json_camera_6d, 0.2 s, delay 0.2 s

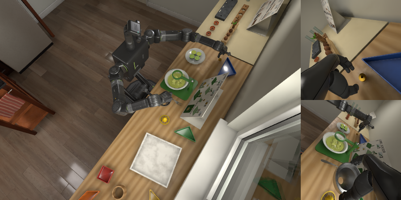R 99 1 1220, 8 39 92, 71 -67 23, 85, tips 15 -4 125, 23 96 126, 6 97 126, -10 43 56, -22 42 51. L 644 -411 1553, 7 40 92, -74 64 -22, 40, tips 15 -19 124, 24 -74 125, 6 -75 125, -10 -40 66, -22 -39 60. Base. Camera 1387, -8 -39 -92
{"right": {"position": [0.099, 0.001, 1.220], "rotation": [-0.701, -0.634, 0.328, 0.710, -0.667, 0.227], "gripper": 0.085, "thumb": [0.015, -0.004, 0.125], "index": [0.023, 0.096, 0.126], "middle": [0.006, 0.097, 0.126], "ring": [-0.010, 0.043, 0.056], "little": [-0.022, 0.042, 0.051]}, "left": {"position": [0.644, -0.411, 1.553], "rotation": [0.674, 0.657, -0.338, -0.736, 0.642, -0.218], "gripper": 0.040, "thumb": [0.015, -0.019, 0.124], "index": [0.024, -0.074, 0.125], "middle": [0.006, -0.075, 0.125], "ring": [-0.010, -0.040, 0.066], "little": [-0.022, -0.039, 0.060]}, "base": [0.000, 0.000, 0.000]}

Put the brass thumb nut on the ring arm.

{"right": {"position": [0.100, 0.001, 1.220], "rotation": [-0.701, -0.634, 0.328, 0.709, -0.668, 0.225], "gripper": 0.071, "thumb": [0.015, 0.015, 0.126], "index": [0.022, 0.085, 0.127], "middle": [0.006, 0.088, 0.126], "ring": [-0.011, 0.043, 0.056], "little": [-0.022, 0.042, 0.051]}, "left": {"position": [0.658, -0.390, 1.594], "rotation": [0.673, 0.655, -0.343, -0.735, 0.643, -0.215], "gripper": 0.040, "thumb": [0.015, -0.019, 0.124], "index": [0.024, -0.074, 0.125], "middle": [0.006, -0.075, 0.126], "ring": [-0.010, -0.040, 0.067], "little": [-0.021, -0.039, 0.060]}, "base": [0.000, 0.000, 0.000]}
